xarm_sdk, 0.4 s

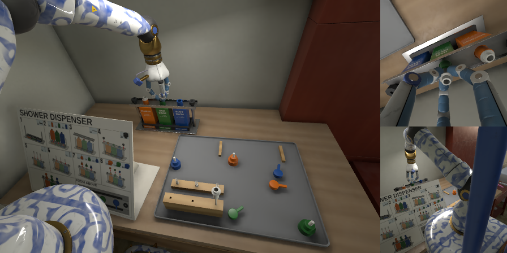R 635 -59 159, 1 2 -100, 81 58 2, 9, tips 0 -9 147, 13 8 146, -11 7 146. Base. Camera 77 -324 538, 71 21 -68, 20 -98 -9
arm.set_servo_cartesian([635.1, -59.0, 159.3, 178.8, -0.4, 125.8])
arm.set_gripper_position(53)
arm.move_thumb(0.0, -8.9, 147.0)
arm.move_index(13.5, 7.8, 146.1)
arm.move_middle(-11.0, 6.7, 146.5)
base.move(0.0, 0.0, 0.0)

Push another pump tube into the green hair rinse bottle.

arm.set_servo_cartesian([635.1, -58.7, 155.5, 178.6, -0.2, 125.6])
arm.set_gripper_position(0)
arm.move_thumb(0.0, -4.9, 145.0)
arm.move_index(7.2, 4.7, 143.8)
arm.move_middle(-5.3, 3.8, 143.7)
base.move(-0.1, 0.1, 0.0)
